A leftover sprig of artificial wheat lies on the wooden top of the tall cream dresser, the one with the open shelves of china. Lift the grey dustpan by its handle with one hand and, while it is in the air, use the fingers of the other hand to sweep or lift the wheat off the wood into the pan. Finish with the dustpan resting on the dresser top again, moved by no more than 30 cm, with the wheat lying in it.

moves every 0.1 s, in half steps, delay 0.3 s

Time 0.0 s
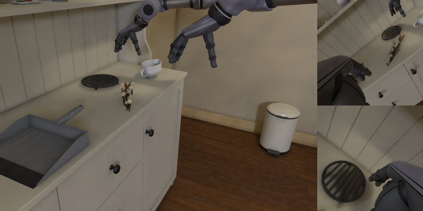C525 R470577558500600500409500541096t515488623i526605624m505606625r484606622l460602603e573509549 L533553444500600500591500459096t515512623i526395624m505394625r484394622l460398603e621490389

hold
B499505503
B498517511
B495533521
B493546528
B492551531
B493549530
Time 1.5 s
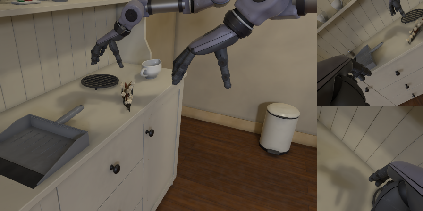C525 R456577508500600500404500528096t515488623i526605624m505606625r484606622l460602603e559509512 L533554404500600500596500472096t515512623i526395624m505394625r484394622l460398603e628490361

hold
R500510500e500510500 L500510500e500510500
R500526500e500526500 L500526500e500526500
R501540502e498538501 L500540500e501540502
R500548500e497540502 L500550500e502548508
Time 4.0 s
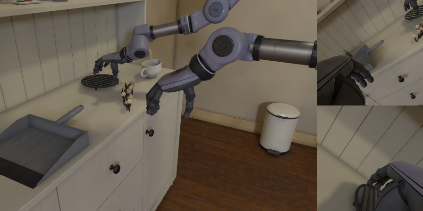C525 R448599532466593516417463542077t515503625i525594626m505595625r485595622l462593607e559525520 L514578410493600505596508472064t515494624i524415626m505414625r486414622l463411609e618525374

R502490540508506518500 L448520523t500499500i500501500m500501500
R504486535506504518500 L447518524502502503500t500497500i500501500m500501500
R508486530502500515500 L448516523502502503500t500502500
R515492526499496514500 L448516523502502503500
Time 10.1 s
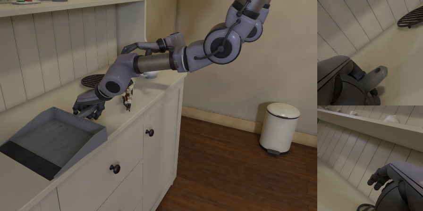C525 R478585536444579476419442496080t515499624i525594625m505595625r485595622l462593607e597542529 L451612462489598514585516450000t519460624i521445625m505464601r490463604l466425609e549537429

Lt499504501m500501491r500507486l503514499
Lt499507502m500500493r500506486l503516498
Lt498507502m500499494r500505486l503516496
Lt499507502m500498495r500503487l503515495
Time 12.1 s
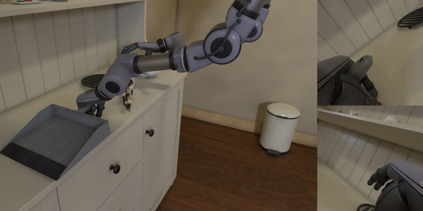C525 R478585536444579476419442496080t515499624i525594625m505595625r485595622l462593607e597542529 L451612462490598515585517451000t518468627i521446626m505464567r490479556l477478574e548537429

L497494502496500505500t501494496m500496497
L491486505489500513500t501495495m500497495
R499500498499500498500 L486480512488504519500m500498494
R498504492500498496500 L483478519488512519500t500501500m500498492
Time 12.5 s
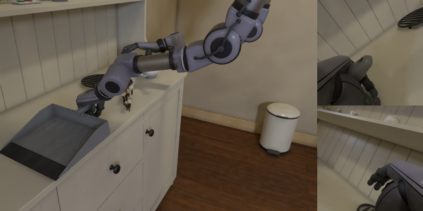C525 R478585536444579476419442496080t515499624i525594625m505595625r485595622l462593607e597542529 L451611462490598515585517451000t519461625i521446626m505462568r490479556l476478574e548537429

R493512476501494490500 L482482517490520515500
R489522458502492480500 L491490517495526507500
R489526449503490473500 L501498513497530502500m500497497
R489524449502488471500 L508498514498532501500m500496497l500501498
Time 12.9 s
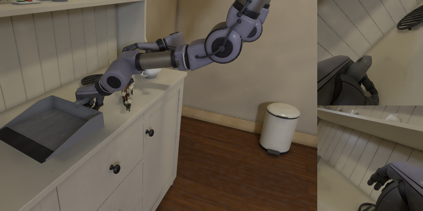C525 R478586535446580475418443496080t515499624i525594625m505595625r485595622l462593607e596542529 L448608464480597510581522446000t519458621i521445626m505462567r490479555l476478574e550537431

R490520450504488470500 L517496513498532501500t500499500m500496496
R493518451504490470500 L522492510498532501500m500497495
R492516449503490468500 L527490510498534501500m500498494
R492514449504490470500 L528490509500532500500m500498493
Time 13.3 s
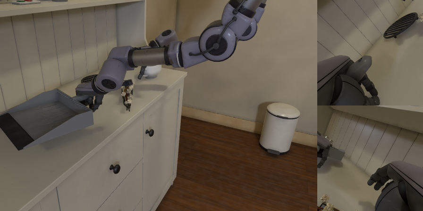C525 R476591525463589474410459488080t515499624i525594625m505595625r485595622l462593607e591541528 L448607467479597512567523429000t519460622i521446626m505461567r490479555l476478574e546535430

R494512457505492472500 L528490509500528500500
R498508464505494476500 L525492507500522500500
R497502479503496485500 L516494504500514500500
R498500492
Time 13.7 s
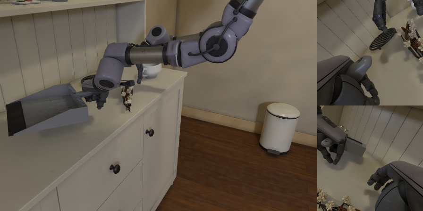C525 R475596512488596475404483480080t515499624i525594625m505595625r485595622l462593607e582539526 L454605471483597517546524414000t519460622i521446626m505461566r490479555l477478573e545535427

hold
L500498500
L498498501498500504500
hold
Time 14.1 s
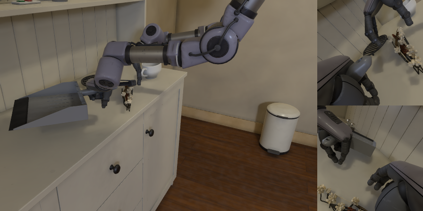C525 R475597509498597476403493478080t515499624i525594625m505595625r485595622l462593607e577537524 L457604471485597519538524411000t519460622i521446626m505461566r490479555l477478573e546536426

hold
hold
hold
L500500500
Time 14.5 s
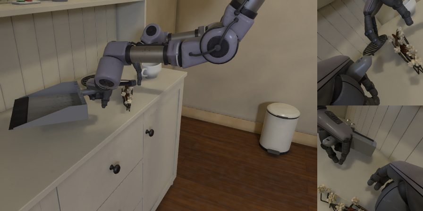C525 R475597509498597476403492477080t515499624i525594625m505595625r485595622l462593607e577537524 L457604472484597519538523411000t519460622i521446626m505461566r490479555l477478573e546536426

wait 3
R500514496t500504500i500496500m500496500r500497500l501497501
R499530491t500506500i499494500m500495500r500495500l501496502
R498538489t500506500i499494500m500495500r500495500
R497542490t500506500i499494500m500495500r500495500l501496501
R498546489t500505500i499495500m500495500r500495500l501496500
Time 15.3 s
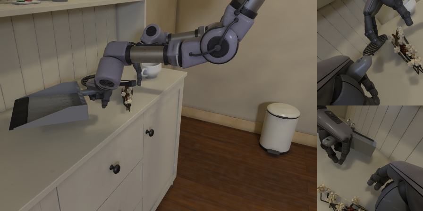C525 R475598508498597476403492477078t515500624i525593625m505594625r485594622l462592608e577537524 L457604472484597519538523411000t519460622i521446626m505461566r490479555l477478573e546536426

R499544487t500505500i499495500m500495500r500495500l501497500
R498538489t500505500i499495500m500495500r500495500l500500499
R499526494t500505500i500495500m500495500r500495500l500502498
R499514498t500504500i500495500m500495500r500495500
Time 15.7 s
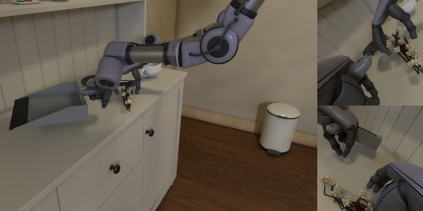C525 R475607506498597476403493477063t515508624i524585625m505587625r486587622l464584611e574535524 L457604472484597519538523411000t519460622i521446626m505461566r490479555l477478573e546536426

Rt500504500i500495500m500495500r500495500
Rt500504500i500495500m500495500r500495500l500498499
R500500500t500504500i500495500m500495500r500495500l501495500
Rt500504500i500495500m500495500r500495500l501494500
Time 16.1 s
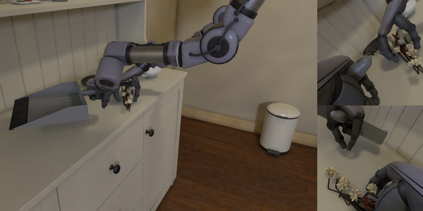C525 R475613504498597476403492477051t515513624i523579625m505580625r486581622l465582610e570533524 L457604471484597519538523411000t519460622i521446626m505461566r490479555l477478573e546536426

Rt500504500i500495500m500495500r500495500l501494500
Rt500504500i500495500m500495500r500495500l501494500
Rt500504500i500495500m500495500r500495500l501494500
Rt500504500i500495500m500495500r500495500l501495500
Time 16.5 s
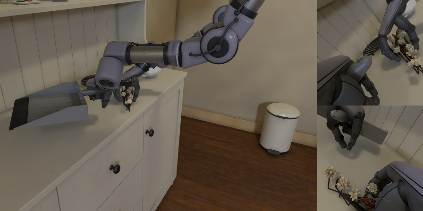C525 R475613504498597476403492477040t515518624i523572625m505574625r487575622l465578609e570533524 L457604471484597519538523411000t519460622i521446626m505461566r490479555l477478573e546536426

Rt500504500i500495500m500495500r500495500l501495500
Rt500504500i500495500m500495500r500495500l501495500
Rt500504500i500495500m500495500r500495500l501495500
Rt500504500i500495500m500495500r500495500l501496500
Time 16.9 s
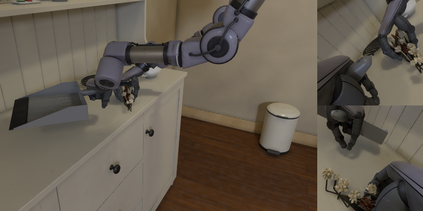C525 R475613504498597476403492477029t515523624i522566625m505567625r487568622l467571609e570533524 L457604471484597519538523411000t519460622i521446626m505461566r490479555l477478573e546536426

Rt500499500i500499500m500495500r500495500l501496500
R500496500t500499500m500495500r500499500l501496500
R499478498m500495500l501496500
R499458498501500502500m500495500l501496500
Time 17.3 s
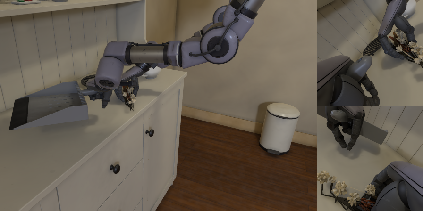C525 R475613504498597476403492477019t515526624i522561626m505561625r488562622l468565609e570533524 L457604471484597519538523411000t519460622i521446626m505461566r490479555l477478573e546536426

R498440501m500494500l501496500
R498430501500498504500t501512498i500494499m500498499r500498499l501494500 L501498502499502503500
R485424506503498510500t503530490i499485494m500495496r500496499l501495500 L517494506502512503500
R472422507504496514500t505543480i498477490m500492494r500494498l500497499 L534490511505524504500
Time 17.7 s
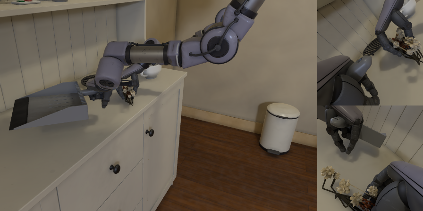C525 R475609504497597477403492477018t515525625i522561626m505555626r488561622l469560609e573535523 L457604471484597519538523411000t519460622i521446626m505461566r490479555l477478573e546536426

R459424505502496511500t504542478i498477489m500490494l500495498 L544488512504532502500
R453424502502496508500m500487493r500494498l500496499 L547486514502536503500
R447426496l500497499 L547486517501536502500
R447428489501496502500l500497499 L548486519500538500500
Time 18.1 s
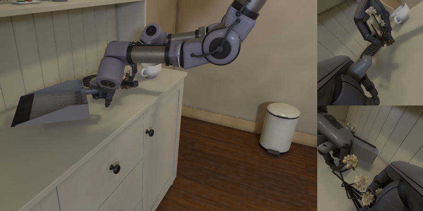C525 R472593505491597479404486476008t517532623i521557624m505553624r488559621l470556609e577537521 L461604473485596522530526408000t519460622i521446626m505461566r490479555l477478573e547537425

R446430483m500487493r501494498l500497499 L544482521498538501500
R450436481500496500500 L539476524498536501500
R454442476500496500500 L539472528500538500500
R457446474500496500500 L532466532500538500500
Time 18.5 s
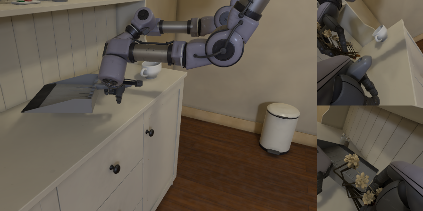C525 R463579505488597480405483474007t517532623i521557624m505553624r488558621l470556609e569532521 L471601476491596526508527404000t519460622i521446626m505461566r490479555l477478573e549537425

R461452472500494500500t502539479r501493497l499497499 L528462532498536501500
R464454470500494500500 L529460534499536503500
R470462476500496500500 L523464528501530502500
R477470481498496501500l499498499 L517472522500524500500
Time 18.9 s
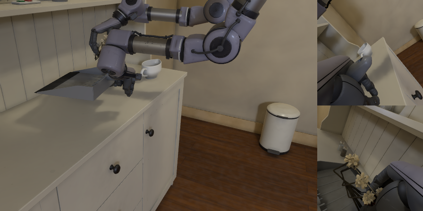C525 R451564499489597479406483470007t517532623i521557624m505553624r488558621l470556609e558525520 L481595482500596527478527406000t519460622i521446626m505461566r490479555l477478573e548536430

R487484489l499498499 L507484512
Rl499498500 L503494505
Rl499498500 L500498500501500502500
Ri498479491l499498500
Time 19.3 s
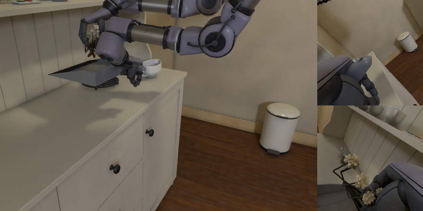C525 R445556494490597479407483467007t516532623i521557624m505553624r488558621l470556609e551518519 L486589488505596527459526413000t519460622i521446626m505461566r490479555l477478573e546534437

Rl499497499
Rm500487494r501492497l499497499
Rl499497499
R499500503l499498500 L500498500502500503500
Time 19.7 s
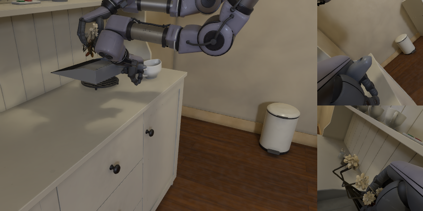C525 R444555493489597478407482466007t516532623i521557624m505553624r488558621l470557609e550518519 L487588489506596526456526414000t519460622i521446626m505461566r490479555l477478573e545533437

Rt502540479l499498500
Rl499498499
Rr501492496l499497499
Ri498480491m500488494l499497499
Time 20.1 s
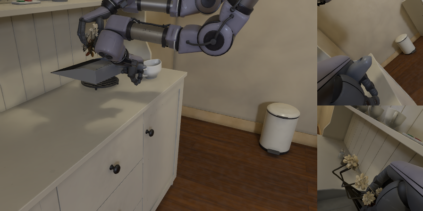C525 R444555494489597478407482467008t516532623i521556624m505552624r488558622l470556609e550518519 L486588489506596527456527414000t519460622i521446626m505461566r490479555l477478573e546533437

R497498502505496501500l499498500 L500498500501502502500
R489498504512490505500l499498500 L501494502503504501500
R482498506517484506500l499498500 L502490503503506501500
R483498507521480509500l499497499 L502490503501508502500
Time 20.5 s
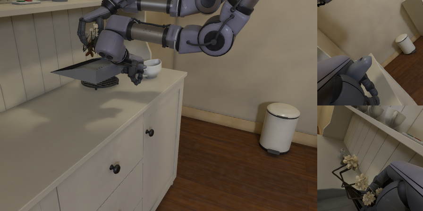C525 R444555494489597478407482467008t516532623i521556624m505552624r488558621l470557609e550518519 L487588489506596527456527414000t519460622i521446626m505461566r490479555l477478573e546533437

R486496508524478509500l499497499 L502490503502508503500
R489498509524476509500l499497499 L501490502504510502500
R493498508524474509500l499498499 L501492502503510501500
R496498509521474509500l499498500 L499492503501510502500
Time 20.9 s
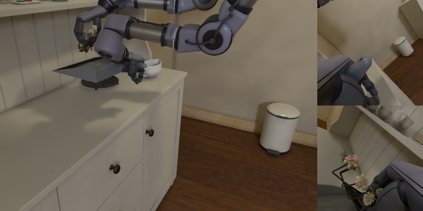C525 R441555495486598489413483454008t516532623i521556624m505552625r488558621l470557609e547514520 L487586489508596527453528416000t519460622i521446626m505461566r490479555l477478573e545533438

R500498507520472507500l498498500 L501492502501512502500
R502498508520472507500r501491496l498498500 L498492501501512502500
R505496509520472507500l499497499 L497494499501510502500
R509498508519470505500m500489494l498497499 L495494499501510502500
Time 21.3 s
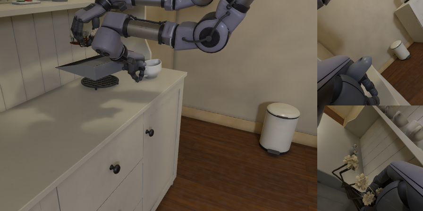C525 R439554498480598503424487436008t515532623i521556624m505552625r488558621l470557609e544511521 L488585490510596528447529420000t519460622i521446626m505461566r490479555l477478572e542531439

R517496509516470504500l498497499 L490496490501512502500
R526496508515470503500l498498500 L480496481501514502500
R535500508514468501500t502539480l498498500 L475498473501514502500
R541502507510466501500l498498500 L477502467501516502500
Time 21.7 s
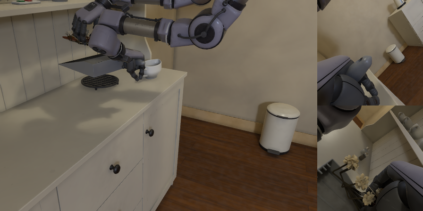C525 R440554500474596513441494419008t516532623i521556624m505552624r488558621l470557609e544510522 L487584490513595527441529425000t519460622i521446626m505461566r490479555l477478572e539529440

R543502507504464500500i498481491l498497499 L481506467501520502500
R546504508502464499500l498497499 L485510465502520503500
R546506513502466499500l498497499 L486510464502520503500
R549508513499466498500r501491495l498498500 L494512462499520503500
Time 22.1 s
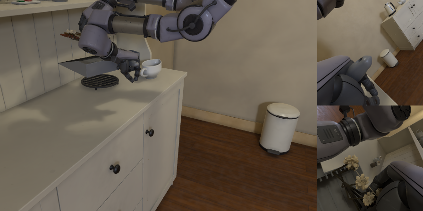C525 R447554502468593515463502407008t515532623i521556624m505552624r488558621l470557609e547514522 L483584484516595525433529432000t519460622i521446626m505461566r490479555l477478572e530524439

R538516515499472498500l498498500 L496510470499514503500m500498497l500500499
R520534511499484498500l498498500 L495506484501508502500m500496496l500501498
R506548503499492498500l498497499 L497502495m500497495
R501554502l498497499 Lm500497494
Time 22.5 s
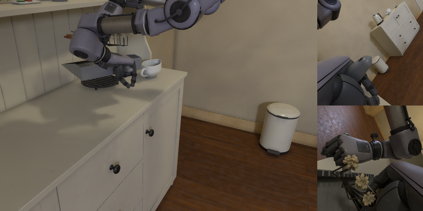C525 R457555504465593507488503401008t515532623i521556624m505552624r488558621l470557608e551519524 L481586476519595523423529443000t519460622i521446626m505461566r490479555l477478572e522516438

R501556502l498498499 Lm500498493
R500558500m500489495l498498500 Lm500498492
R500550500l498499500
R500538500l498499500
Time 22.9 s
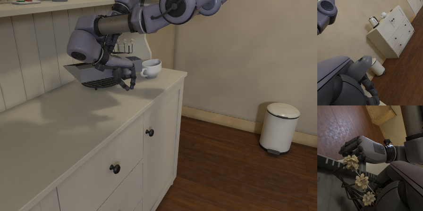C525 R460564505465594504497503400008t515532623i521556624m505552624r488558621l470557608e552520526 L481587474520596522421529446000t519460622i521446626m505461567r490479555l477479571e520514438

R500526500t502539480l498498500
Rl498498500
Rl498498500
Ri499482492l498497499
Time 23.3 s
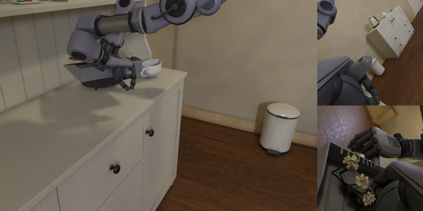C525 R460574505465594504497503400008t515532623i521556624m505552624r488558621l470557608e552519527 L481587474520596522421529446000t519460622i521446626m505461566r490479555l477479571e520514438

Rl498497499
Rt500521493i499490497m500494498r500495498l499499500
R500496500t499500500i500499500m500499500r500501500l500500501
Rt500499500i500500499m500501500l500501500
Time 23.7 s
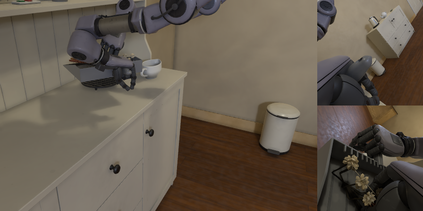C525 R460577505465594504497503400008t515532623i521556624m505552624r488558621l470557608e552519527 L481587474520596522421529446000t519460622i521446626m505461566r490479555l477479571e520514438

R500494500i500501500
Rt500501499m500502500r500500499l500502500
R497494499i500502500m500502500r500501500l500502500
Rt500497499i500505499m500506500r500505500l499506500
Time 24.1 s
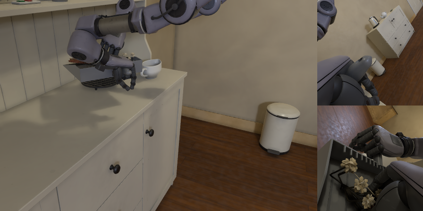C525 R460576505465594504497503400011t515528624i521557624m505553625r488560621l470557609e552519527 L481587474520596522421529446000t519460622i521446626m505461566r490479555l477479571e520514438

R500494500t500494500i501511500m500513500r499508500l498509500
R500482500t500490501i501514501m500520501r499512500l498510501
R500462500t500490501i501513501m500516501r499511500l498512501
R498434501t500490501i501511501m500512501r499511500l498511500
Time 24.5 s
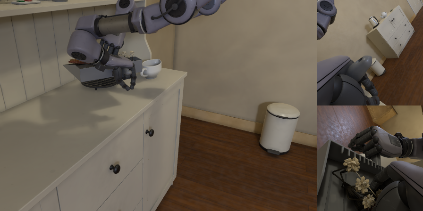C525 R460575505465594504497503400018t515527623i522561624m505557624r488564621l469562609e552519527 L481587474520596522421529446000t519460622i521446626m505461566r490479555l477479571e520514438

R500412500t500491500i501510500m500509500r499510500l498511500 L497498499504500502500
R497408499499504498500t500492500i501508500m500508500r499509500l498509500 L497502502504492502500
R494426494498508497500t500495500r500505500l499506500 L496510505502480503500
R492452491498510497500t500499500 L497516506501470502500
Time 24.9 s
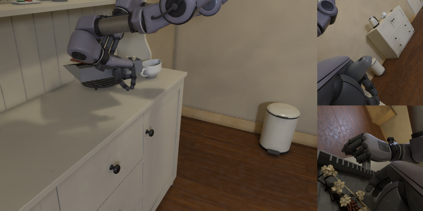C525 R460567505465593504497503400045t515516624i523576625m505576625r487576621l466575610e552520526 L481587474520596521421529446000t519460622i521446626m505461566r490479555l477479571e520514438

R491470489499512498500m500501500 L497520506503464501500
R490480490498514497500 L493520508504462502500
R490484490498514497500 L495520507504462502500
R490486490498514497500 L493520508504462502500
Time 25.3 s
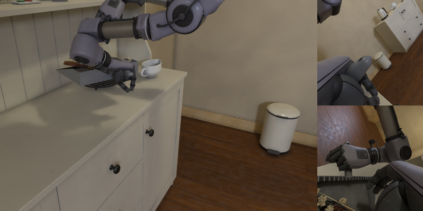C525 R459550504466594505490502400060t515509624i524584625m505584625r486585621l464584609e551518525 L480590475517596524431529433000t519460622i521446626m505461566r490479555l477479571e524519435

R489486488496514498500 L493520508502462503500
R486486487496514498500 L492520507503462505500
R486488487498516497500 L493522508503462505500
R486488487498516497500 L492524507502462503500
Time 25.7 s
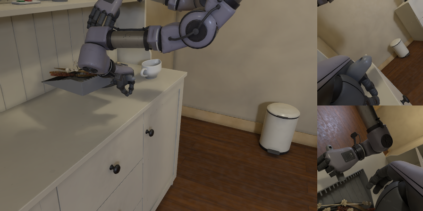C525 R457547501470595507480501402060t515510624i524584625m505584625r486585621l464584609e550517523 L479594477509595528453529417000t519460622i521446626m505461566r490479555l477479571e532527430

R487490489496516498500 L491522508502462503500
R484490488496516498500 L491522508500460504500
R483492487495518496500 L492522507500462504500
R484492488494516497500 L491528505500462504500
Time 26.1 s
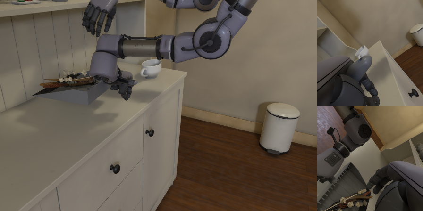C525 R454544499473596508470499405060t515510624i524584625m505584625r486585621l464584609e548515521 L478599479502595530475530408000t519460622i521446626m505461566r490479555l477479571e541533427

R489494493496512498500 L490534506501464502500
R493496495497508499500 L493538504501472495500
L496536500501482490500
L495524499500492493500
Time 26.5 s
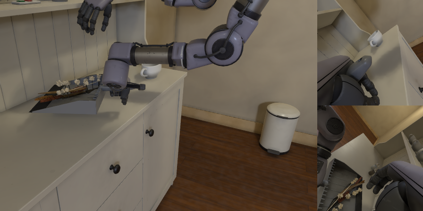C525 R451542496477597507457497410060t515510624i524584625m505584625r486585621l464584609e546513520 L475605480493595529505530405000t519460622i521446626m505461566r490479555l477479571e549537427

L497508499501498497500
hold
L500500500498500504500
L500500500
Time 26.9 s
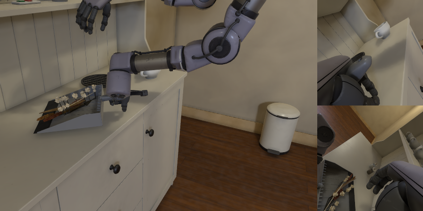C525 R450542495477597507455496411060t515510624i524584625m505584625r486585621l464584609e546513519 L475612480497595530519530406000t519460622i521446626m505461566r490479555l477479571e547536427

L500498500498500504500
hold
L500498500498500504500
hold
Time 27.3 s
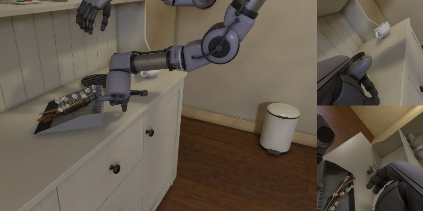C525 R450542496477597507455496411060t515510624i524584625m505584625r486585621l464584609e546513519 L475612481498595530519530406000t519460622i521446626m505461566r490479555l477479571e547536427

hold
L497500499t499508500i501491500m500500508r500500513l499496511
Lt498513500m500499511l499494512
Lt498515499i501494500m500498511r500499514l499493512
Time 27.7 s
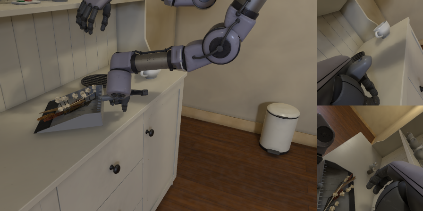C525 R450542496477597507455496411060t515510624i524584625m505584625r486585621l464584609e546513519 L475612481497596529519529406000t519460622i521446626m505461566r490479555l477479571e547536428

Lt498514500m500496512r500497514l498491511
L500500500499500498500t500502501m500495512r500496514l498490511
L500500500t501494502m500494512r500494514l498489510
Lt501491501m500496510r500493514l498488509
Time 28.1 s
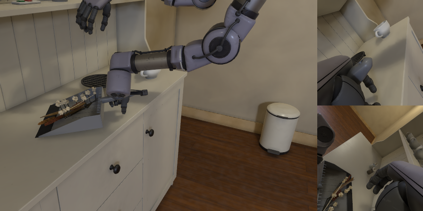C525 R450542496477597507455496411060t515510624i524584625m505584625r486585621l464584609e546513519 L474612480497596529519529406007t517472622i522438625m505461576r490479569l476473584e547536428

Lt501493500m500498508r500492513l497487508
Lm500498507r499490513l497487507
Lt500497500m500498507r499489512l497487506
Lt500497500m500498507r499491510l498490504
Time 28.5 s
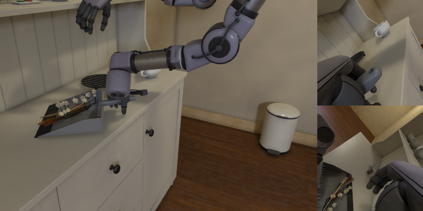C525 R450542496477597507455496411060t515510624i524584625m505584625r486585621l464584609e546513519 L474612480497596529519529406009t517470624i522438625m505454593r490471591l473457599e547536428

Lt500496499m500500505r500496506l498492503
Lm500501501r500500502l499497502
L500498500t500501500m500501498r500502498l500502500
L498496501t500503501m500500497r500502497l501505498
